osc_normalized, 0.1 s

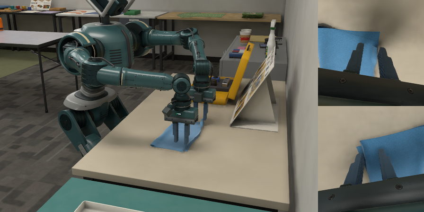R 579 -260 38, 1 0 -100, -99 -16 -1, 28. L 537 -25 37, 0 0 -100, 99 16 0, 28. Base. Camera 1154 -1287 598, -51 79 -35, 84 54 -1

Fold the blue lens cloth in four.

[-0.006, 0.013, 0.098, 0.001, -0.001, 0.028, 0.27, -0.003, 0.040, 0.092, -0.003, -0.003, -0.014, 0.49, 0.000, 0.000, 0.000]
